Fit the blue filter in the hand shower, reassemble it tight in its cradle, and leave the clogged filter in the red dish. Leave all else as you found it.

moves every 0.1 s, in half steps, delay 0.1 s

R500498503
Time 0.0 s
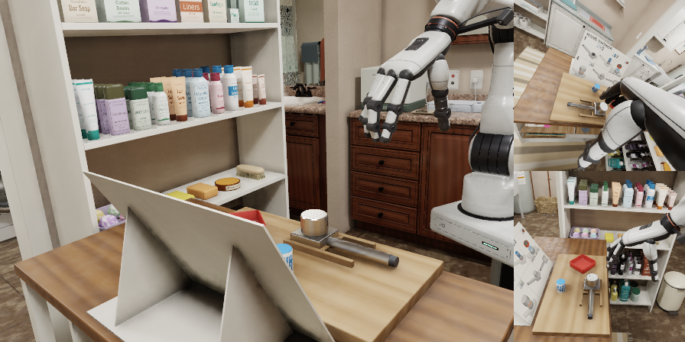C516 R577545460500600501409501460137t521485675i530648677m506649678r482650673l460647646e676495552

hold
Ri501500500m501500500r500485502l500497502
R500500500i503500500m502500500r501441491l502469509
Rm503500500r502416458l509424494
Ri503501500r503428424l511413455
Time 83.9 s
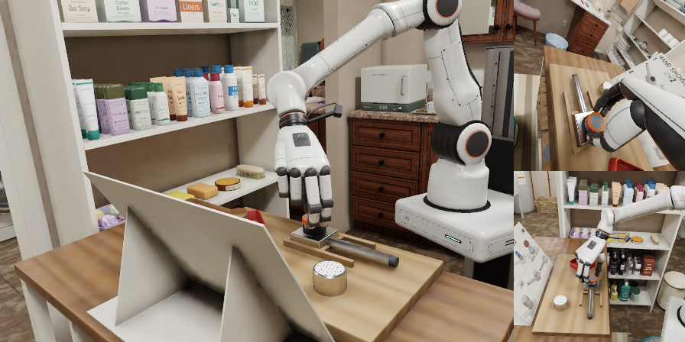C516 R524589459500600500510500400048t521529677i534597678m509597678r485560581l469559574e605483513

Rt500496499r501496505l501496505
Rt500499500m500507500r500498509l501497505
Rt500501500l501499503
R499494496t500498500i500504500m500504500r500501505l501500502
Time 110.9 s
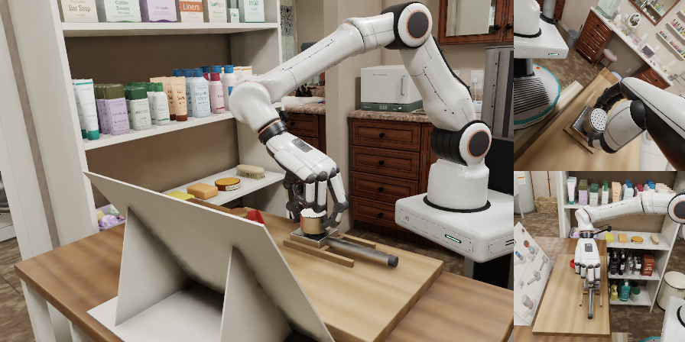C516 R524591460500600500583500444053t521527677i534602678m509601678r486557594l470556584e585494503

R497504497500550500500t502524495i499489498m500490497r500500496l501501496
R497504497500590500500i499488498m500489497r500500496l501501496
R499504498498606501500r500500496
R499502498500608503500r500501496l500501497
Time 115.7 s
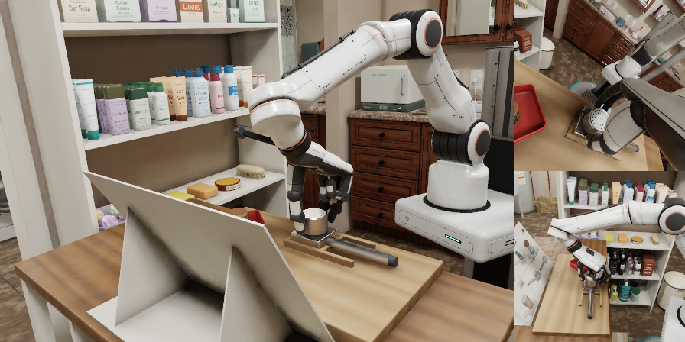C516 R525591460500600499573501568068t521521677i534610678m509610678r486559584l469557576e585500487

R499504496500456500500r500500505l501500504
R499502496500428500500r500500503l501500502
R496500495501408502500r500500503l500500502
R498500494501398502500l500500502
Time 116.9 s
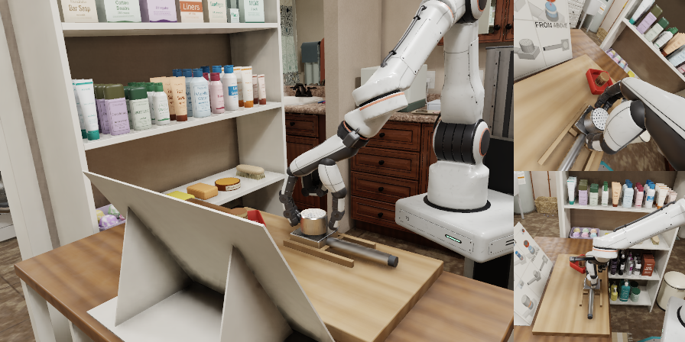C516 R524591460501600501411501546066t521523677i534610678m509610678r486557594l470555585e620480510

R500500497497438503500
R500500497498446501500
R499500498498450501500
R497500497497460503500
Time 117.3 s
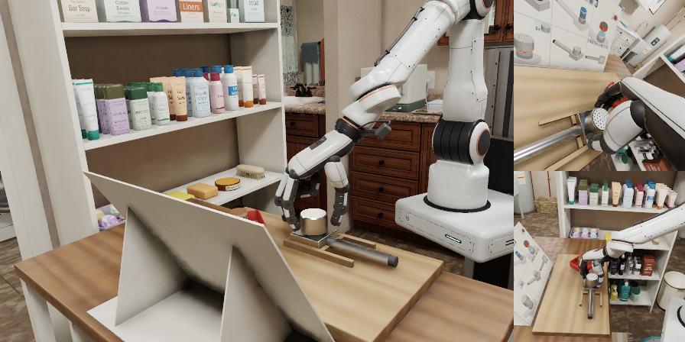C516 R525591460501600501400501495066t521523677i534610678m509610678r486557594l470555585e628479518

R497502497497470503500
R497502497498472501500
R497502500499472498500
R499504498499472498500
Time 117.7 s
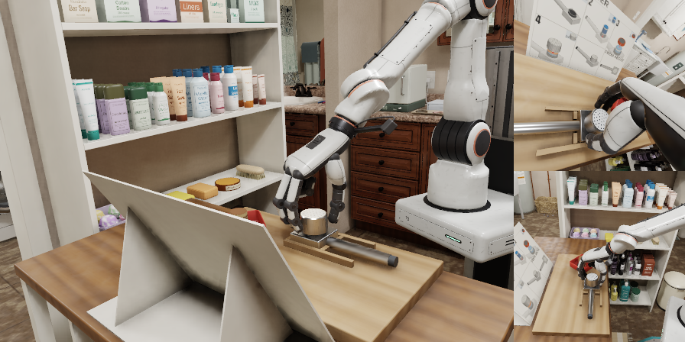C516 R525591460500600501407500464066t521523677i534610678m509610678r486557594l470555585e630479520

R499504496500474500500
R499502496500474500500
R497502497500472500500
R497502497499470498500
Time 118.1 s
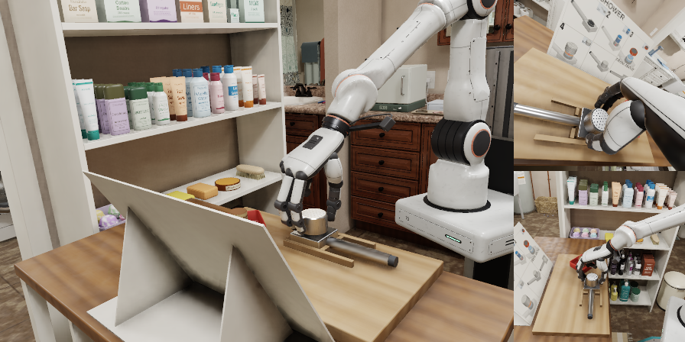C516 R525591460500600501415501447066t521523677i534610678m509610678r486557594l470555585e630479520

R499502496499470498500
R499502496499470498500
R500504497499470498500
R497504497500468500500
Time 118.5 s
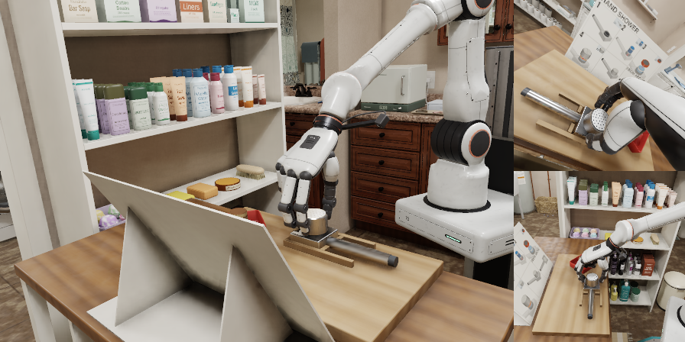C516 R524591460500600501430500429066t521523677i534610678m509610678r486557594l470555585e627479519

R497504497500462500500
R499504496499450498500
R497502497500440497500
R497504497502434499500
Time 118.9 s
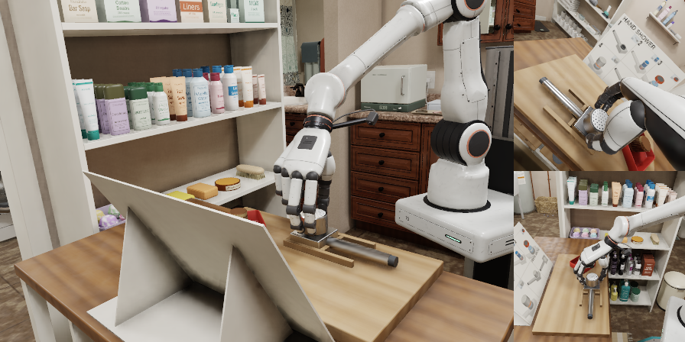C516 R524591460499600500455500411066t521523677i534610678m509610678r486557594l470555585e621480517

R499504498500422497500
R499504498500410497500
R496506498502404496500
R499506498505400496500
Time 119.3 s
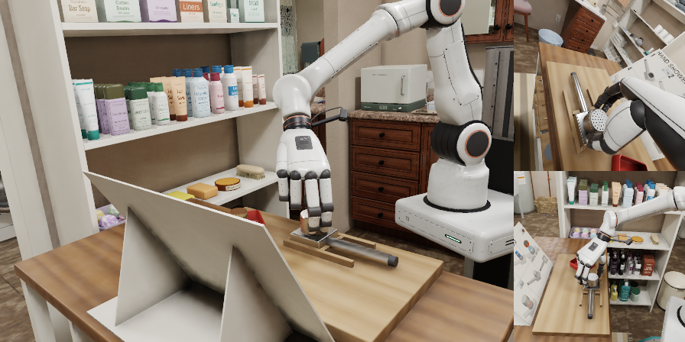C516 R524591460498600499513500401066t521523677i534610678m509610678r486557594l470555585e605483513

R497506500505398496500
R496506498505404496500t500503500i499497500m500497500
R496508498503442495500t500505500i499495500m500495500
R499508498505482496500m500495500
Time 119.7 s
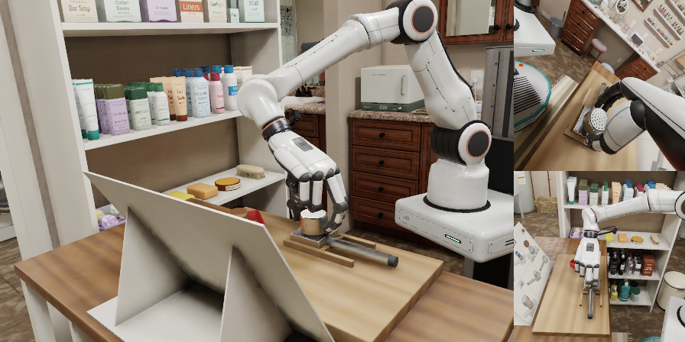C516 R524591460498600498581500442064t521524677i534609678m509609678r486557594l470555585e585493504

Rt500504500i500495500m500495500
Rt500504500i500495500m500495500
R499504496t500499500m500495500
R499504496502500499500t500501500i501500500m500499500
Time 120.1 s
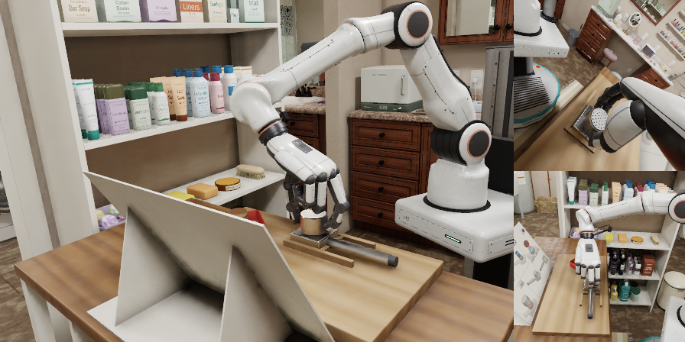C516 R524591460499600500583500444055t521527677i533603678m509603678r486557594l470555585e585494503

Rt501509498i500497499m500497499r500500498l500500498
Rt501519497i499493499m500494498r500500496l501500496
R499504498500508500500t502524495i498490498m500491497r500500496
R497504497500544500500i499490498r500500496l501501496
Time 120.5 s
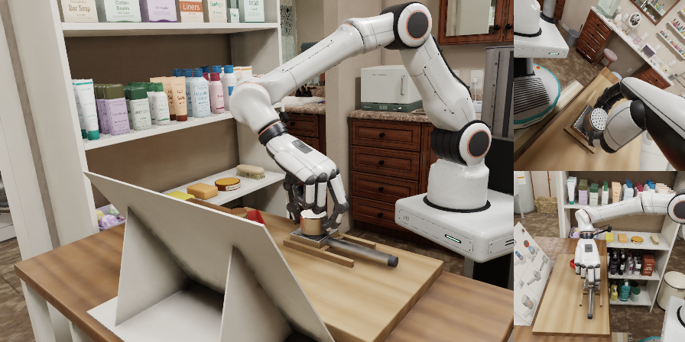C516 R524591460500600500583500444052t521529676i534603678m509602678r486557591l470555582e585494504

R497504497500584500500t502523496i499488498m499489497r500500496l501501496
R499502498498602501500r500500496
R499502498498602501500r499501496l500501497
R499504498498602501500t502523495r499501496l500501497
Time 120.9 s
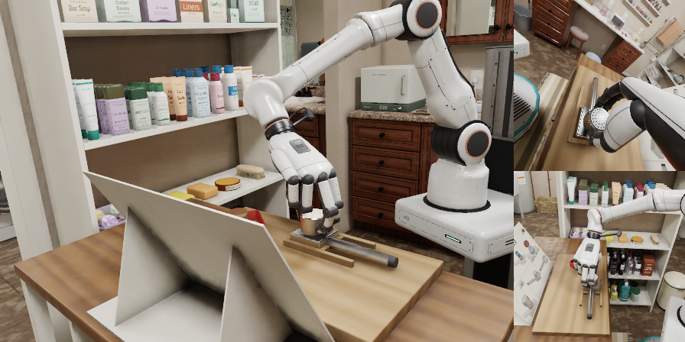C516 R524591460501600501544500410051t521530677i534602678m509601678r487557587l471556578e594488510

R499504498498598504500
R499502498498586504500m500490497r500501496l500501497
R499502498498572504500
R497502497500566506500
